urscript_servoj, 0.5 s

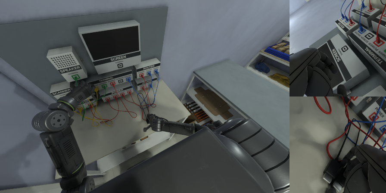R joints 2 40 -50 105 -10 -60 71, 385 -200 848, -1 -3 -100, 99 -14 0, 30, tips 13 10 91, 13 69 91, 5 37 62, -9 34 55, -18 32 50. L joints 11 2 -6 130 33 -63 -102, 539 97 1240, 98 5 -18, -5 100 0, 14, tips 14 -21 90, 14 -58 91, 5 -37 62, -8 -34 55, -18 -33 50. Torso joints 912. Base. Head -25 52. Camera 120 -32 1575, 56 -26 -79, -42 -91 0
servoj([0.0323, 0.7054, -0.8683, 1.8394, -0.1666, -1.0529, 1.2426]) # right
rq_move(160) # right
set_thumb([0.013, 0.010, 0.091]) # right
set_index([0.013, 0.069, 0.091]) # right
set_middle([0.005, 0.037, 0.062]) # right
set_ring([-0.009, 0.034, 0.055]) # right
set_little([-0.018, 0.032, 0.050]) # right
servoj([0.1937, 0.0297, -0.1069, 2.2687, 0.5750, -1.0935, -1.7716]) # left
rq_move(211) # left
set_thumb([0.014, -0.021, 0.090]) # left
set_index([0.014, -0.058, 0.091]) # left
set_middle([0.005, -0.037, 0.062]) # left
set_ring([-0.008, -0.034, 0.055]) # left
set_little([-0.018, -0.033, 0.050]) # left
set_torso([0.912])
set_base([0.000, 0.000, 0.0000])
set_head([-0.4344, 0.9079])

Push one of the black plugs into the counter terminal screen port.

servoj([-0.1836, 0.4864, -0.5166, 1.8352, -0.2041, -0.9958, 0.9049]) # right
rq_move(161) # right
set_thumb([0.012, 0.010, 0.091]) # right
set_index([0.013, 0.069, 0.092]) # right
set_middle([0.005, 0.036, 0.062]) # right
servoj([0.1931, 0.0299, -0.1069, 2.2674, 0.5755, -1.0920, -1.7725]) # left
rq_move(210) # left
set_ring([-0.008, -0.035, 0.054]) # left
set_base([0.000, 0.000, 0.0005])
